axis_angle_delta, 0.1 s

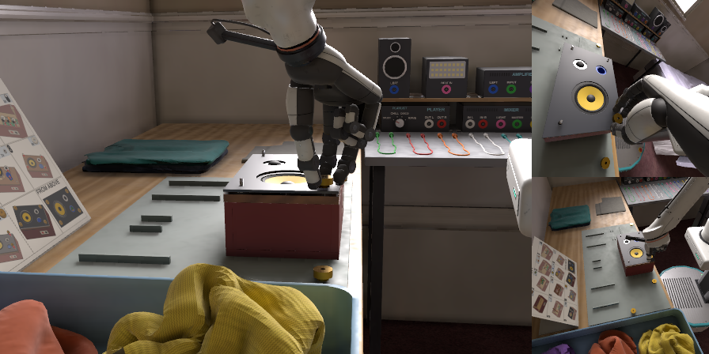R 451 95 136, 0 1 -100, -39 -92 -1, 23, tips 22 45 176, 35 89 178, 8 89 178, -14 60 81, -33 60 73. Base. Camera 257 999 347, 29 -93 -23, -96 -29 -2

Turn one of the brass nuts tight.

position: -0.1 0.0 0.1; rotation: -0.02 -0.01 1.00 29.2; gripper: 2.4; thumb: 0.0 -0.1 0.0; index: -0.1 0.0 0.0; middle: 0.0 0.1 0.0; ring: -0.1 0.0 0.5; little: 0.2 -0.2 0.5
base: 0.0 0.0 0.0
